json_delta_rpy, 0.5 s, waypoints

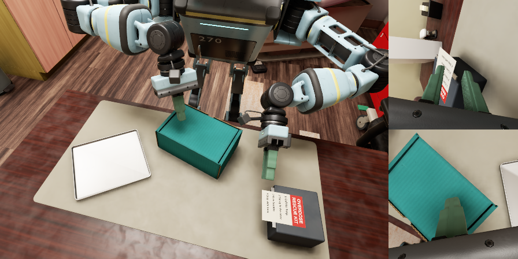R 569 -70 144, 36 25 -90, 57 -82 0, 0. L 680 184 99, 88 2 -48, -48 0 -88, 28. Base. Camera 983 32 626, -61 -9 -79, -19 98 3

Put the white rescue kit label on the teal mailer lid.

{"right": {"position": {"x": -0.1, "y": 0.1, "z": 0.1}, "rotation": {"roll": 0.0, "pitch": -0.1, "yaw": 0.0}}, "left": {"position": {"x": 33.1, "y": 0.5, "z": -12.7}, "rotation": {"roll": 0.3, "pitch": 0.2, "yaw": -0.5}, "grip": 0.23}, "base": {"forward": 0.0, "left": -0.1, "turn_left": 0.0}}
